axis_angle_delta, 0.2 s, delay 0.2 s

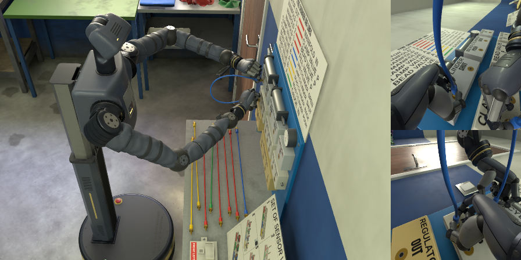R 662 230 1051, 79 46 -40, -5 71 71, 2, tips 23 34 105, 19 57 108, 7 44 63, -10 43 56, -22 41 51. L 661 216 1166, 82 -41 -39, 1 71 -71, 2, tips 23 -34 106, 20 -57 105, 7 -44 63, -10 -42 56, -21 -41 51. Base. Camera 407 -1214 2197, -2 73 -68, 100 4 1

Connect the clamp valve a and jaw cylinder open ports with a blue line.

right position: -0.2 0.0 -0.2; rotation: -0.22 0.70 -0.68 0.7; gripper: 0.0; thumb: -0.3 2.1 -1.2; index: 0.3 -2.0 -1.4; middle: 0.0 0.0 0.0; ring: 0.0 0.0 0.0; little: 0.0 0.0 0.0
left position: 0.0 0.1 -0.2; rotation: 0.05 0.68 0.74 0.8; gripper: 0.0; thumb: -0.3 -2.1 -1.3; index: 0.3 1.8 -1.0; middle: 0.0 0.0 0.0; ring: 0.0 0.0 0.0; little: 0.0 0.0 0.0
base: 0.1 0.0 -0.1
